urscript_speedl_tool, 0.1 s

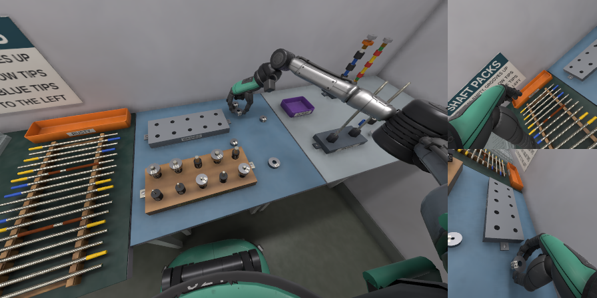R 73 386 472, 0 100 0, -95 0 31, 28, tips 15 24 124, 24 67 126, 6 67 125, -9 40 61, -21 40 55. L -438 173 167, 0 100 0, 18 0 -98, 96, tips 15 12 123, 21 -106 124, 4 -106 125, -13 -107 122, -28 -104 102. Camera 420, 3 81 59, 100 -4 0

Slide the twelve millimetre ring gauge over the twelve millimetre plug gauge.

speedl(in_tool([0.019, 0.004, -0.205, 0.00, 0.00, 0.00]), a=5) # right
rq_move(220) # right
set_thumb([0.000, 0.000, 0.000]) # right
set_index([0.000, 0.000, 0.000]) # right
set_middle([0.000, 0.000, 0.000]) # right
set_ring([0.000, -0.001, -0.016]) # right
set_little([-0.001, 0.005, -0.010]) # right
speedl(in_tool([0.000, 0.000, 0.000, 0.00, 0.00, 0.00]), a=5) # left
rq_move(0) # left
set_thumb([0.000, 0.000, 0.000]) # left
set_index([0.000, 0.000, 0.000]) # left
set_middle([0.000, 0.000, 0.000]) # left
set_ring([0.000, 0.000, 0.000]) # left
set_little([0.000, 0.000, 0.000]) # left
